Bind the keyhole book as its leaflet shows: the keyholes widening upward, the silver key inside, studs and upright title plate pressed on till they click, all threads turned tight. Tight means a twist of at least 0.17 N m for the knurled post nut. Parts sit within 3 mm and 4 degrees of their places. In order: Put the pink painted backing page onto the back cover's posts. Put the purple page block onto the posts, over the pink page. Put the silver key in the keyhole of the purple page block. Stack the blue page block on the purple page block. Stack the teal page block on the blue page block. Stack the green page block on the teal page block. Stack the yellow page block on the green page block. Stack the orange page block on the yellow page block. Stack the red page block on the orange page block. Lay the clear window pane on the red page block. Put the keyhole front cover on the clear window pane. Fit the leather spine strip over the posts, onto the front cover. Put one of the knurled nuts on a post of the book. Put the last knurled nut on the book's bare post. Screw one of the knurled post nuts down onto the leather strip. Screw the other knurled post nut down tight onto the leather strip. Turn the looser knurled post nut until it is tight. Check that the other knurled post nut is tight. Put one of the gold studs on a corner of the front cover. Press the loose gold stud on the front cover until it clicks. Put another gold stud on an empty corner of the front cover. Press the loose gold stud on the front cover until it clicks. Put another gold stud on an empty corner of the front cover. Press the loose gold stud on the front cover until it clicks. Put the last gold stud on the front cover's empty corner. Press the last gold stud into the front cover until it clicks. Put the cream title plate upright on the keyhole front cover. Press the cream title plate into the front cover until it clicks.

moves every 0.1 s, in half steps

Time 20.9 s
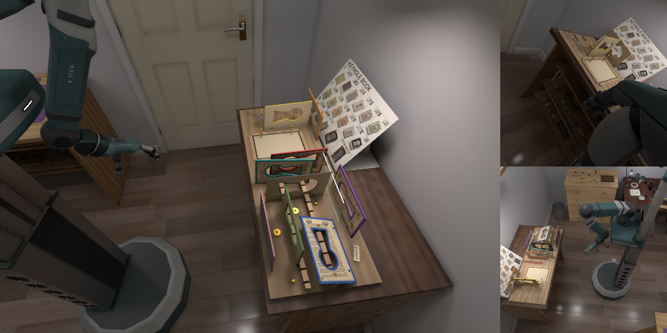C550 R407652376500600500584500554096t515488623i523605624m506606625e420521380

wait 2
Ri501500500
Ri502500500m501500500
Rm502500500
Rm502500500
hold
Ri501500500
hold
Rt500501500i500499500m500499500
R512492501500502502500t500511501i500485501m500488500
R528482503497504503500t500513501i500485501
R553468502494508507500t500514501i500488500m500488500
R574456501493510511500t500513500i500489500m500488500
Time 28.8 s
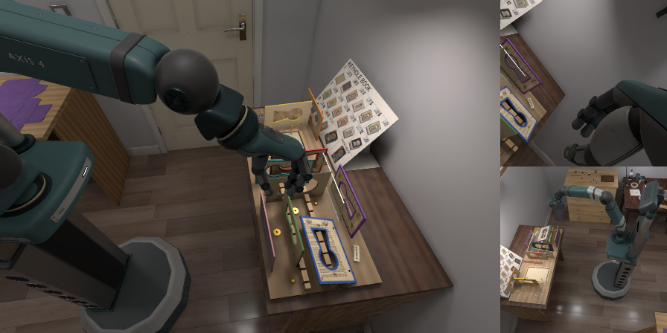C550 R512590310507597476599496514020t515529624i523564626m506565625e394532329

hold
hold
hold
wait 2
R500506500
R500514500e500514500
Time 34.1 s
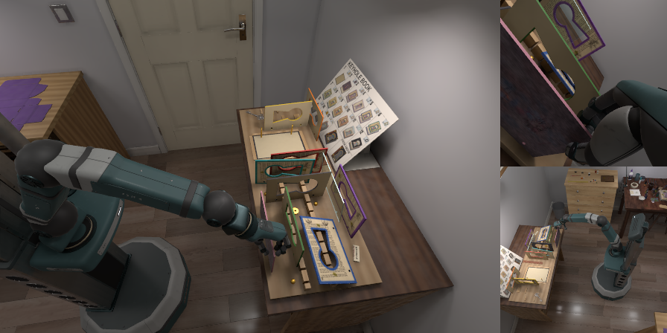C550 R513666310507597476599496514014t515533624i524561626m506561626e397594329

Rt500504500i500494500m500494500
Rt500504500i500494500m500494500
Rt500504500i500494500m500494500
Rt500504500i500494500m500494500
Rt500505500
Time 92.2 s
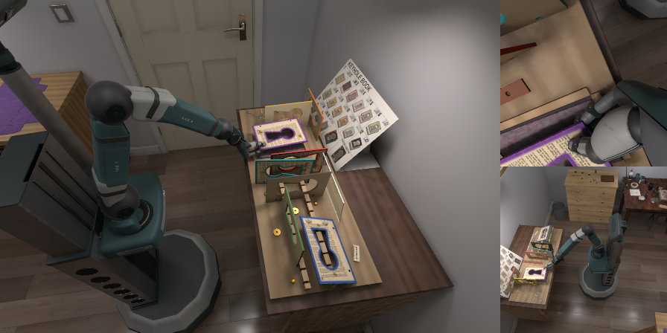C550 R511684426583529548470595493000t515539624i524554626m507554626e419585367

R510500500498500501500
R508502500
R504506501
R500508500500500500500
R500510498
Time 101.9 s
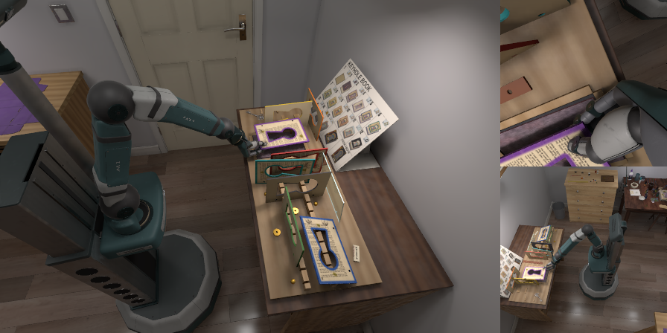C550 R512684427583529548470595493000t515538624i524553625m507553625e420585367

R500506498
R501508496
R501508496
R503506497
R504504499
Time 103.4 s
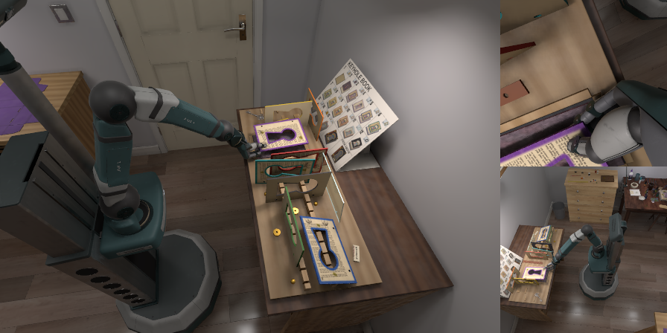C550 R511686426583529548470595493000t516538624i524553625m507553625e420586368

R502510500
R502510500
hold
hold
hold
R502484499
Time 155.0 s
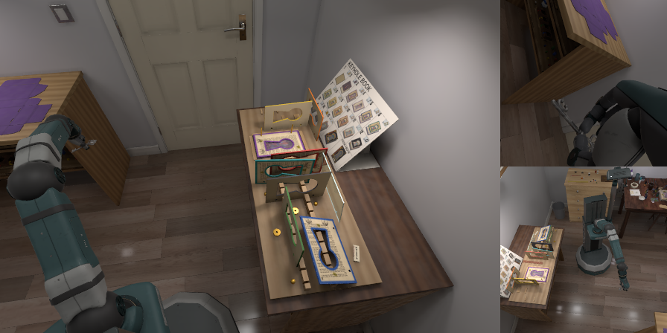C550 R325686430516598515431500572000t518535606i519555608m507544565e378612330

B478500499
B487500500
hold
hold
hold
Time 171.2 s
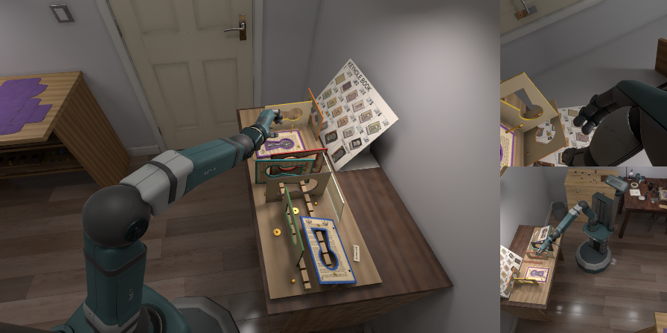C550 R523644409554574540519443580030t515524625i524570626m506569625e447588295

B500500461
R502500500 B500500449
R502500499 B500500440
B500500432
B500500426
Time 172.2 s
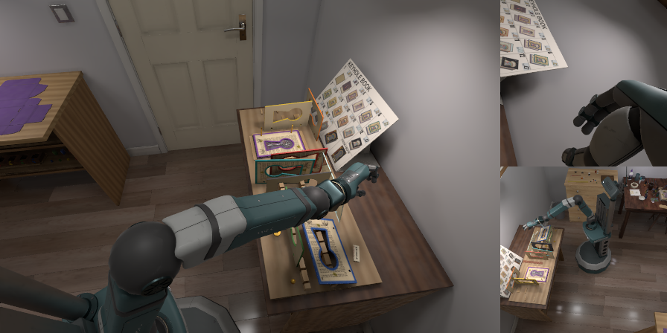C550 R583644344567574511553443563030t515524625i524570626m506569625e463588278

B500500447
R500500502 B500500459
B500500471
B500500484
R500500502 B496500495
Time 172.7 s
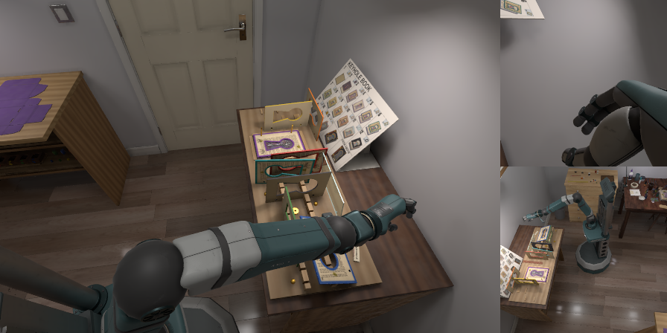C550 R594644321567574502561443555030t515524625i524570626m506569625e466588272

B484500500
B468500501
B455500501
B450500501
B452500500
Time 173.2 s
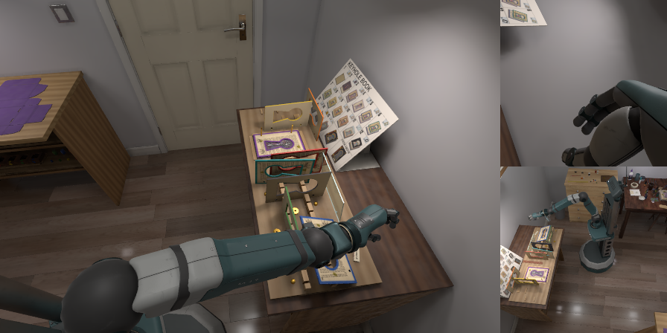C550 R579644313567574502561443555030t515524625i524570626m506569625e451589264

B462500500
B476500500
hold
hold
hold
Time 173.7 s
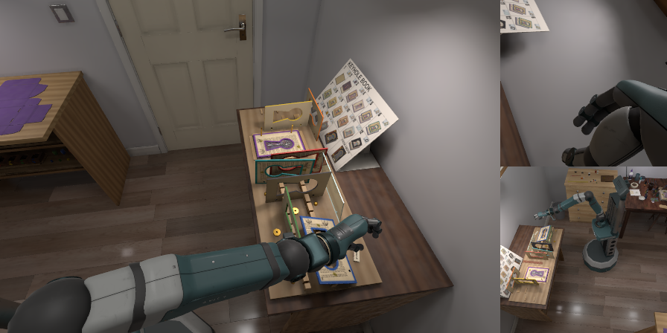C550 R569644308567574502561443555030t515524625i524570626m506569625e441589259

hold
hold
hold
R489510495507502497500
R474524488514504493500
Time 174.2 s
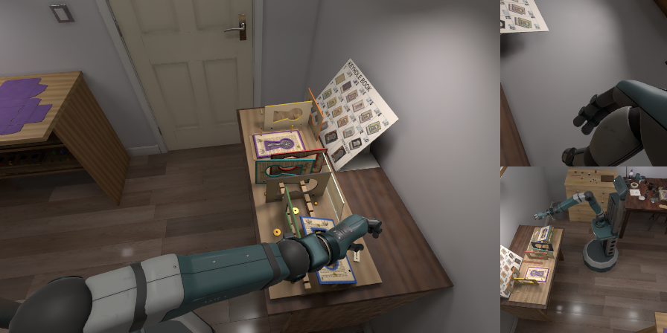C550 R568645308568573503561442554030t515524625i524570626m506569625e441588259

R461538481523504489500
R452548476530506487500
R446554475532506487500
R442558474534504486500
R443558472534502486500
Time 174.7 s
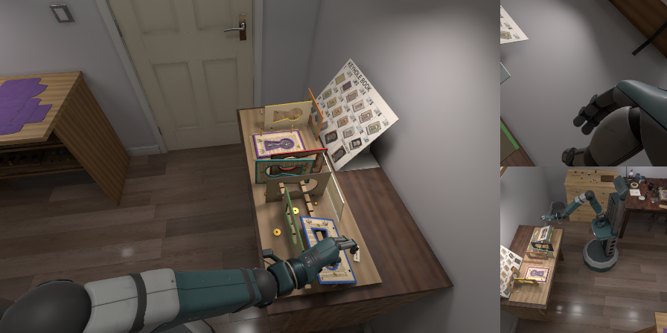C550 R556657303576562518555423533030t515524625i524570626m506569625e439588258

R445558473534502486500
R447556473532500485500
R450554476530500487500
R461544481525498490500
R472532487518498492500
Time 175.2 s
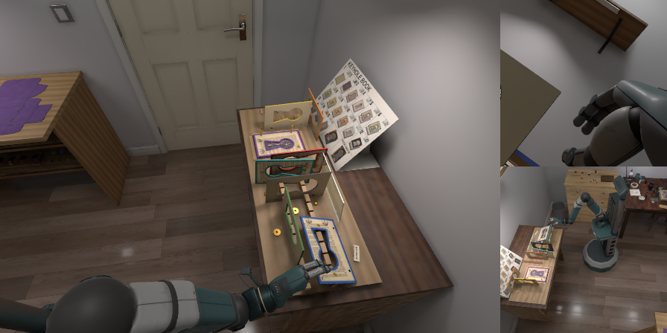C550 R542670297583545533545411509030t515524625i524570626m506569625e450593261

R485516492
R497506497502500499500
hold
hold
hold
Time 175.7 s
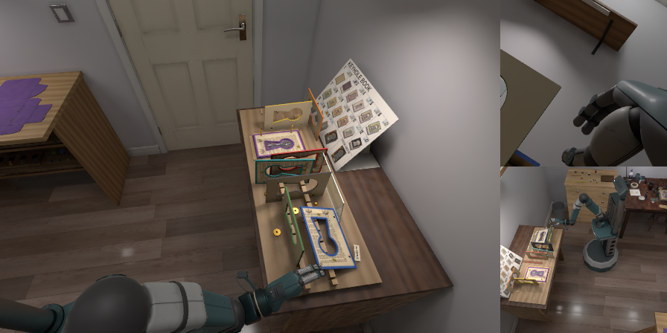C550 R541672296584542535543410505030t515524625i524570626m506569625e452595261

hold
R504508509499498506500
R508518520497496512500
R510526529494496517500
R509530531493494521500
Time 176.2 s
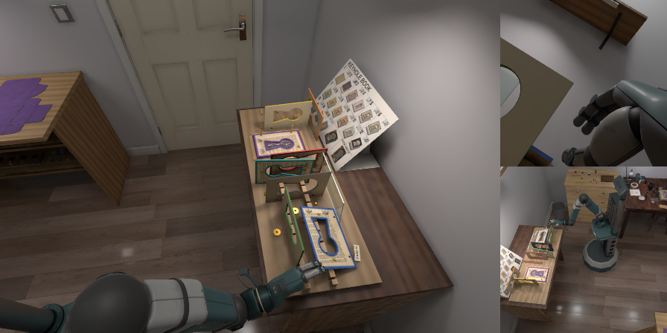C550 R542676300579549536550414508030t515524625i524570626m506569625e452595263

R512526528494496517500
R515520522497496514500
R520516519
R523510516
R524510512
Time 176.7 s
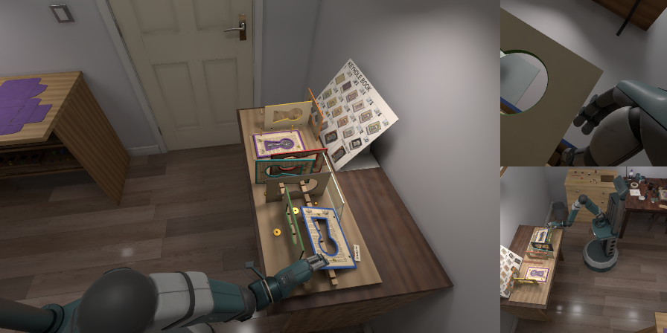C550 R546681306573558536558419512030t515524625i524570626m506569625e454597265

R524510510
R524508512
R522510511
R513506505
R502502500
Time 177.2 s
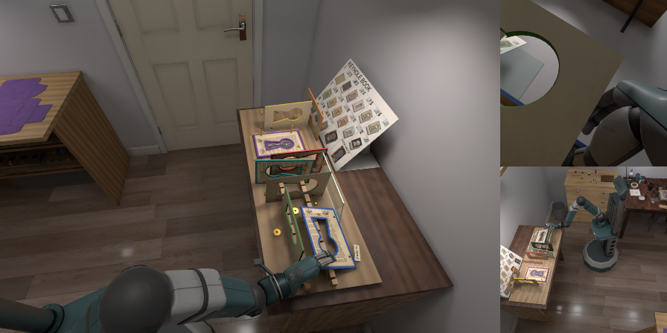C550 R552684308573558537558419512030t515524625i524570626m506569625e458600266

R490504498
R484510496
R489508495
R496502499500500500500
hold
Rt499504500i500494500m500495500
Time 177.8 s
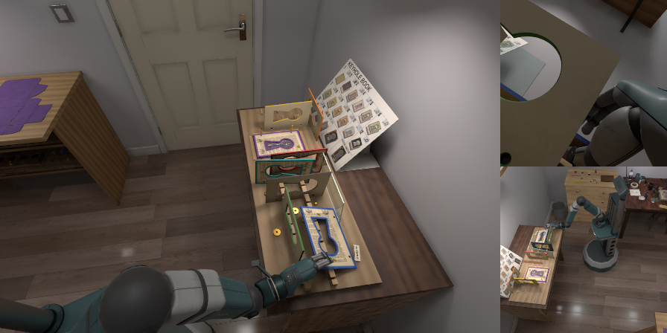C550 R550685308573558537558419512028t515526624i524570626m506569625e458600266

hold
Rt500505500i500494500m500495500
Rt500504500i500494500m500495500
Rt500504500i500494500m500495500
Rt500504500i500493500m500494500
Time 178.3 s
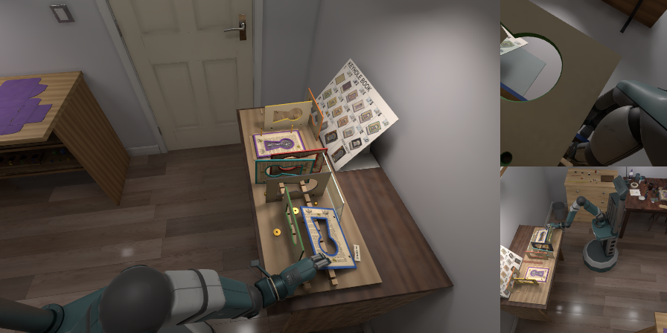C550 R550685308573558537558419513013t515532624i524560626m506561626e458600266

Rt500504500i500493500m500494500
Rt500505500i500493500m500494500
Rt500505500i500494499m500494500
Rt500501500i500496499m500499500
Rt501508497i499494498m500497498
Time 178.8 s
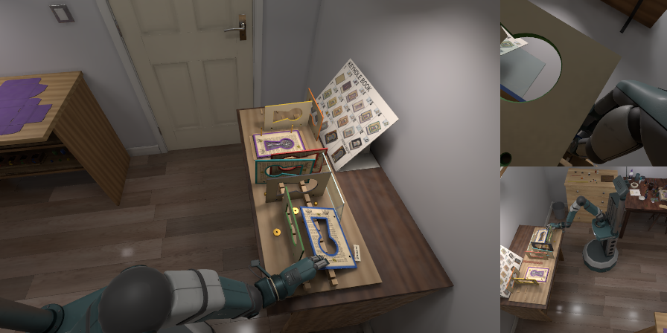C550 R550685308573558537557419512003t515536625i524553626m507554626e458600266

Rt502516494i498492497m499494496
Rt502521492i497489496m499491495
Rt502519492i496489495
hold
hold
R500490490498502508500
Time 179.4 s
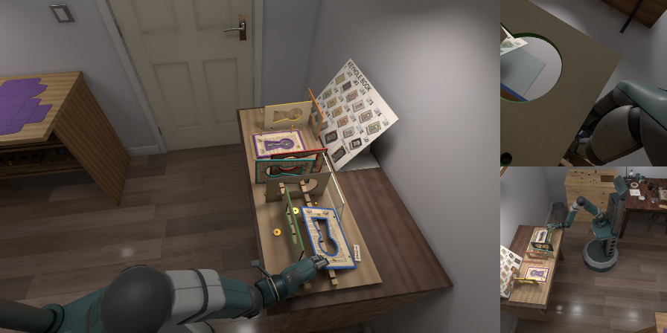C550 R550685308573557537557419512000t515538624i523553626m506554625e458600267

R503480480497504514500
R501474471496506516500
R500472465496506518500
R503472462495508519500
R507472461493508519500
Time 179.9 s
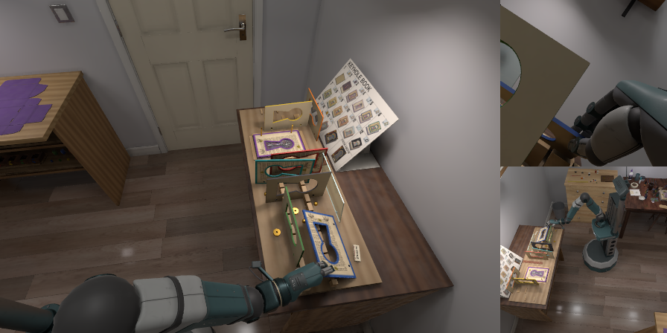C550 R550679300566568531569428512000t515538624i523553626m506553625e449592260

R515472464493508521500
R520470466493508523500
R526468469492506525500
R531468474492506527500
R537470482491504529500
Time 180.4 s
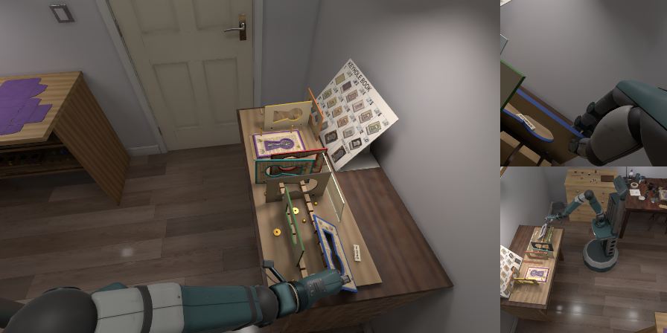C550 R555672292551583523583446511000t515538624i523553626m506553625e441588255

R542470489493504529500
R544474496493504531500
R548478499493502531500
R549482501493502531500
R549484503493502531500
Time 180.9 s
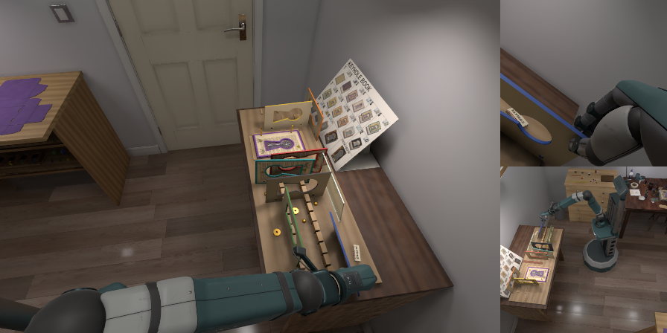C550 R566666292526595516595472512000t514538623i523553626m506553625e447591256

R548488505493502531500
R546492505493502529500
R538496503494502523500
R526498502496500516500
R512498501
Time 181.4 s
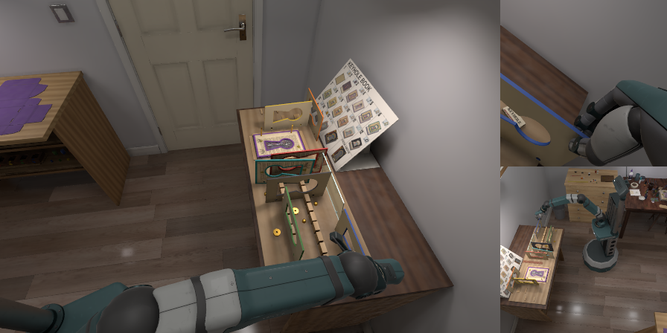C550 R575664293503599511599496511000t514539623i523553626m506553625e461601259

hold
R500500498500500500500
hold
hold
hold
hold
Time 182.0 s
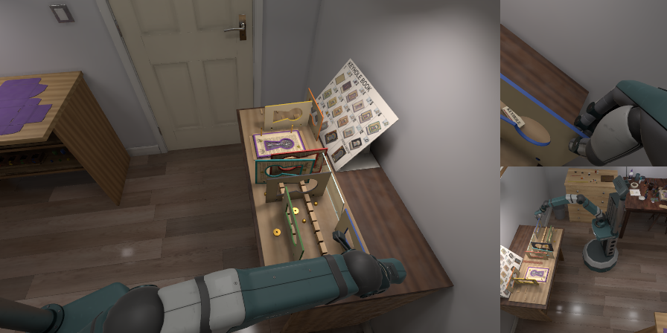C550 R576664293502599510599497511000t514539623i523553626m506553625e461601260

R500504498
R500508498t503513496i499492497m499494497
Rt501504499i500497499m500498499
Rt500499500i500501500m500501500
Rt500497500i499503500m500503500
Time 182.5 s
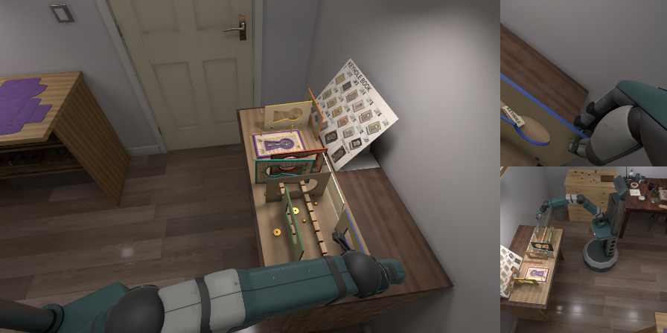C550 R576665293502599510599496511002t514537624i524554626m506554625e462601260

Rt500496500i499505500m500505500
Rt501495500i500510500m500506500
Rt501497500i500506500
Rt501499501i501502500
R499500504
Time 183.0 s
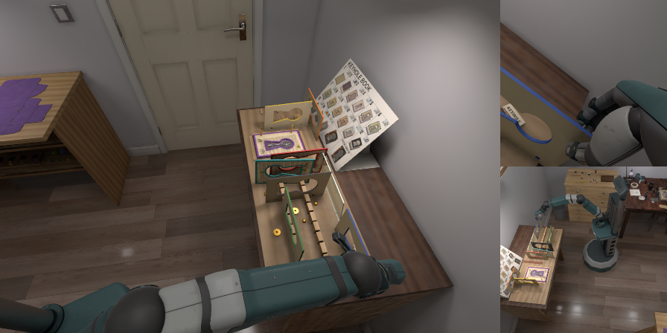C550 R576665293502599510599497511014t515532624i523562626m506561625e462601260

R496500518502500500500t500501500
R494500534506500501500
R494500544506502501500
R495500548508502502500
R494500550506500501500
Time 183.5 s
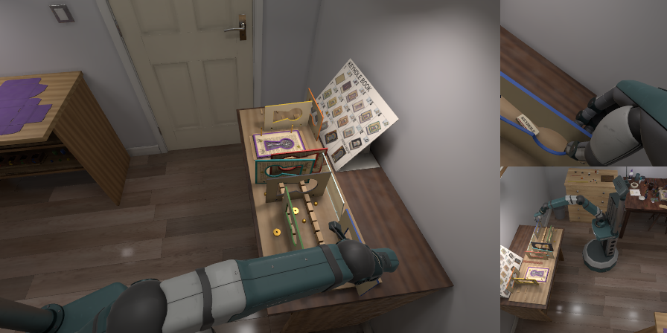C550 R574665301501599515599497510013t515533624i524561626m506561625e462602262

R494500550506500501500
R492500550506500501500
R492500550506500499500
R494500550506500499500
R494500550506500501500
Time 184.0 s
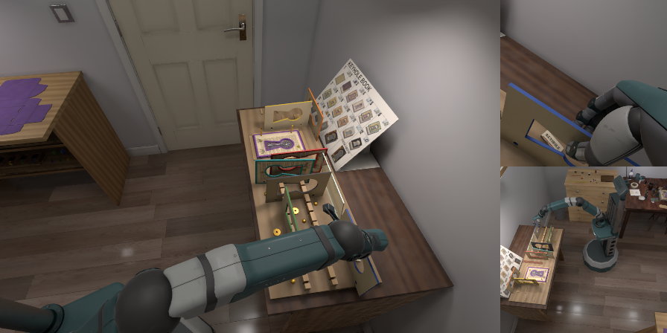C550 R573665315500598520599497511013t515533624i524561626m506561625e462604267

R494500550506500501500
R492500550508500500500
R492502550508500500500
R494502550506500501500
R495500546506500501500
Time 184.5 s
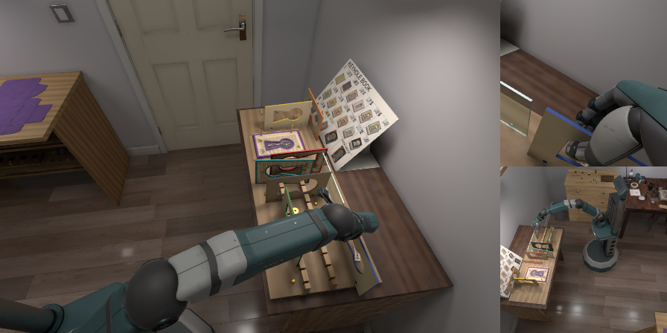C550 R571666328499597526599498510013t515533624i524561626m506561625e463607272

R495500540506500499500
R496500524
hold
hold
Rt500504500i500493499m500495500
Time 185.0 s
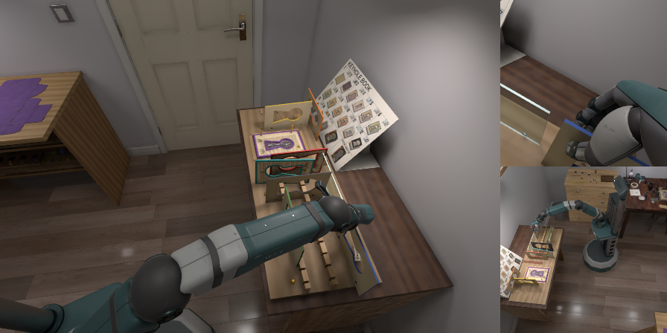C550 R571666333500596528599497510013t515533624i524561626m506561625e463608274

hold
Rt500504500i500494500m500495500
Rt500504500i500495500m500495500
Rt500499500i499500500m500495500
Rt500503499i499498499m500498499
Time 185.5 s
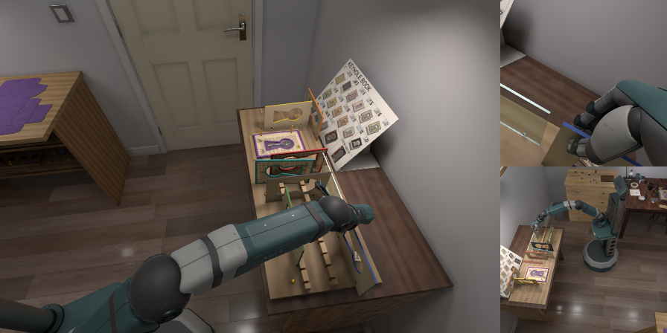C550 R570665333500596528599497510003t515536625i524554626m507554626e463608273

R500500500t501512496i498495498m499497497
Rt502519493i498491497m499494496
Rt502519492i498491496m499492495
Rt502518493i498490496
Rm500491496
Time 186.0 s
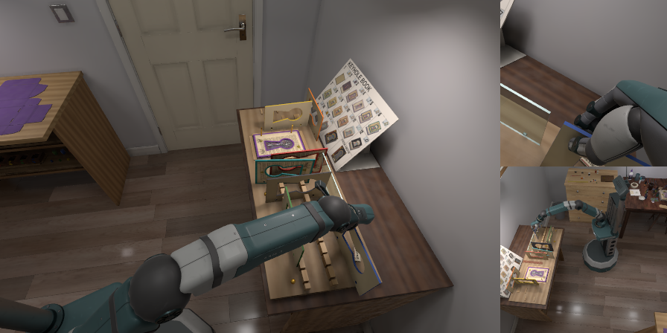C550 R570666333500596528599497510000t515539624i523553625m506554625e463608274

hold
hold
R488488499
R478476497
R480462497
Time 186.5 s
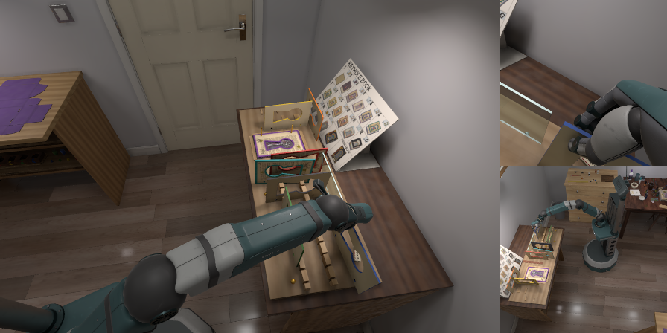C550 R568663333500596529599497510000t515539624i524552625m507554625e461605273

R488456499
R496444501
R498428500
R500412500
R499400498
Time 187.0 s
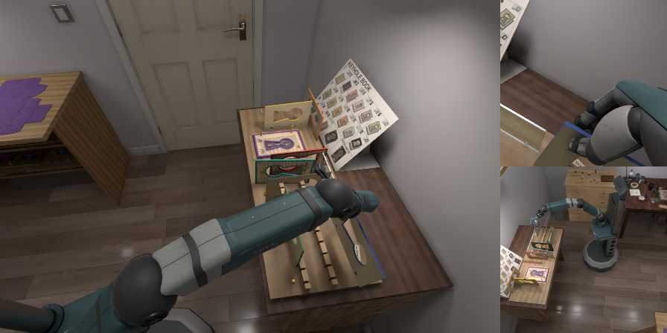C550 R567646333499596529599497511000t515539624i524552625m507554625e459604272

R487394493
R475396486
R458404478
R447414471
R438416465
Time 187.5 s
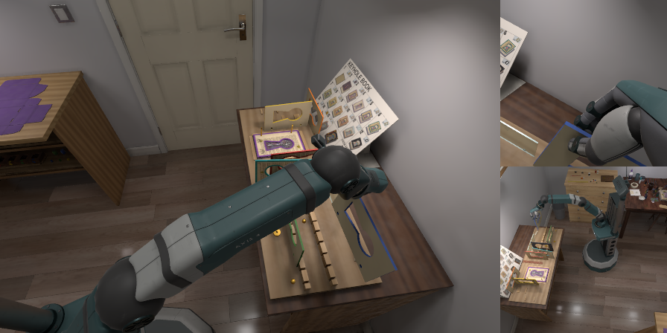C550 R558620328500596529599497510000t515539624i524552625m507554625e454598269

R437418464
R438422467
R442428468
R455444475
R469460482t503518493m498491495
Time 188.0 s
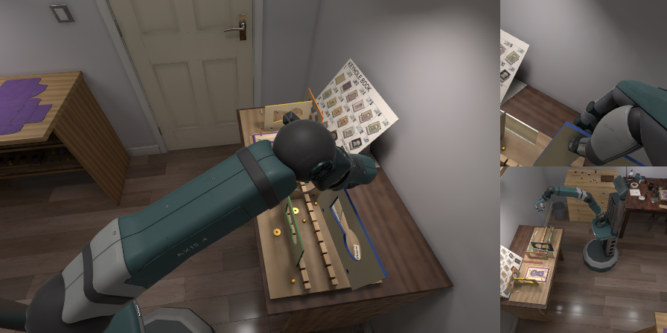C550 R543601320500596529599497510000t515539624i524552625m507554625e442590263

R485480492
hold
hold
hold
R500500498t503513495i498493497m500493496
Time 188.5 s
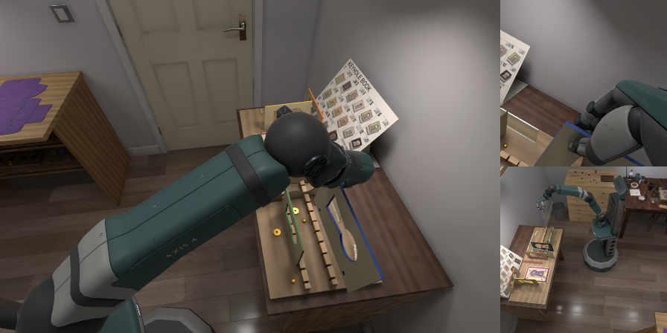C550 R541599319500596528599497510000t515539624i524552625m505554625e441589263

Rt503510497i499494498m500495497
Rt502508498i499495498m500496498
Rt502507498i499496498
Rt501506499i499497499m500497499
Rt501506498m500498499
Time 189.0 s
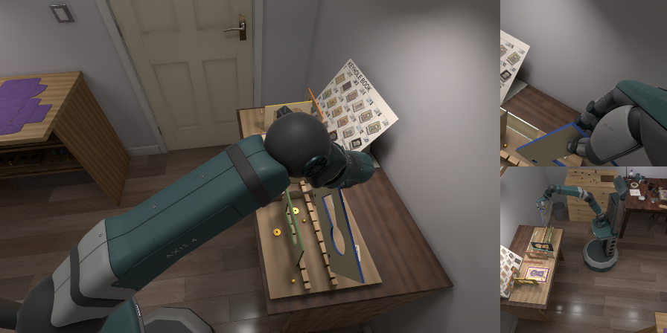C550 R541599319500596528599497510001t516537624i524553625m506554625e441589263

R500500500496496501500t501505498
R502500500490488500500
R501500502484482498500t500504499i500497499
R501498502481476495500i500498499m500499499
R500498502479474495500
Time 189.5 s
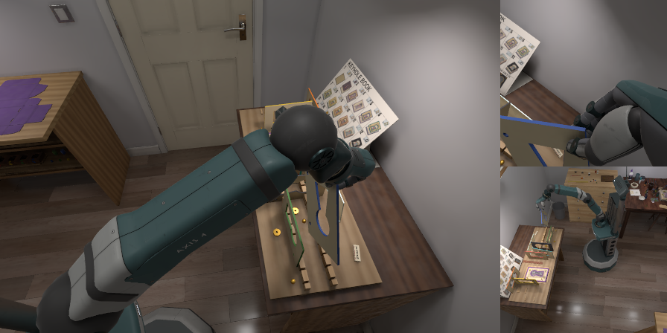C550 R541599319498598518597498523002t516536624i524553625m506554625e445592265

R500500502479472495500
R499500504479472495500
R499498504481472493500
R500500502481472493500
R498500501481472491500
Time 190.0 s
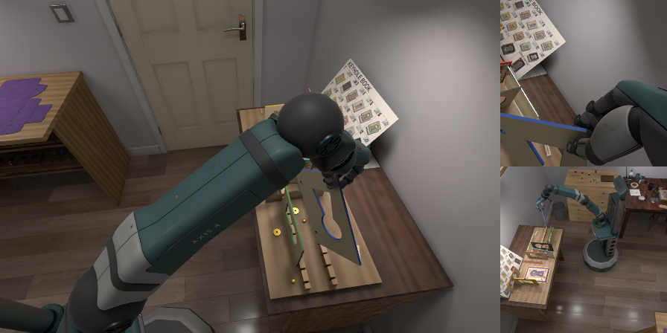C550 R541599319502600499588499548002t516537624i524553625m506555625e451596268

R500500502482472490500
R498500501482472490500
R498500501482472488500
R498500501485472486500
R496498501485472484500
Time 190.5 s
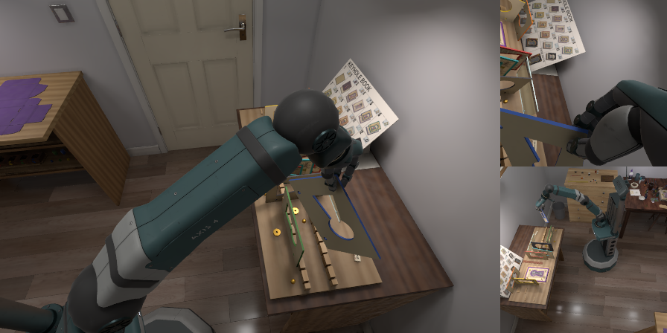C550 R541599318515598485572499569002t516536624i524553625m506555625e449595268

R496500501485472484500
R496500499486474482500
R496500499486474480500
R496500499486476480500
R496502499488478483500
